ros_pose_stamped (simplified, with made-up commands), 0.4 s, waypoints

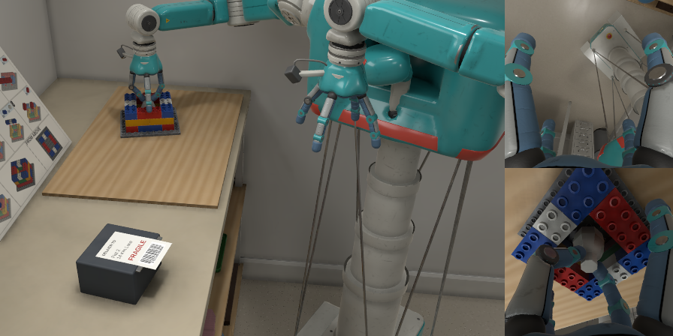R 134 -670 889, 0 0 -100, -71 70 1, 13, tips 0 -14 122, 75 0 122, 0 12 123, -75 0 122. L 354 -7 1090, 0 0 -100, 0 -100 0, 126, tips 0 73 123, 73 0 123, 0 -73 123, -73 0 123. Base. Camera 1184 359 1541, -72 -47 -51, -56 83 4
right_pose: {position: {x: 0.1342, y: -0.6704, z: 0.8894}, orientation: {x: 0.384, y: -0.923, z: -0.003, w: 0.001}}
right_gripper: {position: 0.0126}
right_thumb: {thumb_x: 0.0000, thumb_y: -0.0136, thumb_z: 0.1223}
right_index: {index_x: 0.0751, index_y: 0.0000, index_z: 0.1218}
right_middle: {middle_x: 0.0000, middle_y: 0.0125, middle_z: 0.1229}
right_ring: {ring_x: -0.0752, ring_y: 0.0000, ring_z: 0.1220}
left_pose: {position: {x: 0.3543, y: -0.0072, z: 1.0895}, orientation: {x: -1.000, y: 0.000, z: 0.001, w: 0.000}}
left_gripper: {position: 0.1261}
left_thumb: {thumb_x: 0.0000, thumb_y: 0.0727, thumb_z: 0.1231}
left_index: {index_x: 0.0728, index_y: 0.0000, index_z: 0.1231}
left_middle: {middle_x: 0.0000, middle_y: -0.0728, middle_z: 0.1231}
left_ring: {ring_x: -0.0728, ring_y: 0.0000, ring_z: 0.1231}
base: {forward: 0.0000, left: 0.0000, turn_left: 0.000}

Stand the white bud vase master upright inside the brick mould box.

right_pose: {position: {x: 0.1344, y: -0.6706, z: 0.8858}, orientation: {x: 0.384, y: -0.923, z: -0.003, w: 0.001}}
right_gripper: {position: 0.0005}
right_thumb: {thumb_x: 0.0000, thumb_y: -0.0036, thumb_z: 0.1167}
right_index: {index_x: 0.0748, index_y: 0.0000, index_z: 0.1219}
right_middle: {middle_x: 0.0000, middle_y: -0.0036, middle_z: 0.1138}
right_ring: {ring_x: -0.0759, ring_y: 0.0000, ring_z: 0.1216}
left_pose: {position: {x: 0.3544, y: -0.0072, z: 1.0895}, orientation: {x: -1.000, y: 0.000, z: 0.000, w: 0.000}}
base: {forward: 0.0003, left: -0.0001, turn_left: 0.000}
